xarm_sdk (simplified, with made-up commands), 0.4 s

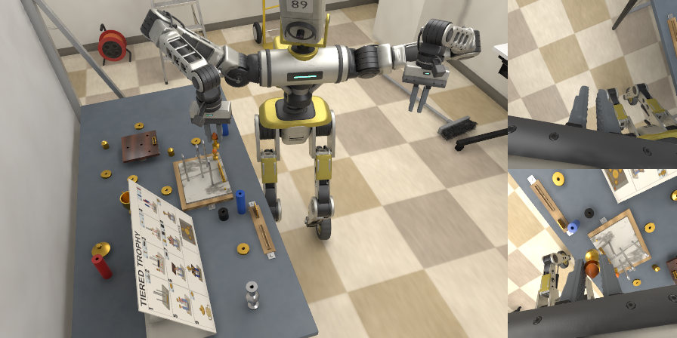R 338 -300 337, 0 0 -100, -10 -99 0, 21. L 335 287 405, 26 -10 -96, -37 -93 0, 13. Base. Camera 1195 -197 1106, -68 1 -73, 5 100 -4
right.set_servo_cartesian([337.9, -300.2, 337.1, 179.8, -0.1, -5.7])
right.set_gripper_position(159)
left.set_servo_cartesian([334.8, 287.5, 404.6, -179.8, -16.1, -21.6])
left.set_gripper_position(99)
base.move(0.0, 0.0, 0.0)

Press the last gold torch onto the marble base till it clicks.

right.set_servo_cartesian([338.1, -300.3, 336.9, 179.8, -0.1, -5.7])
right.set_gripper_position(0)
left.set_servo_cartesian([335.5, 287.0, 404.7, -179.8, -16.1, -21.6])
base.move(3.6, -0.1, -11.4)
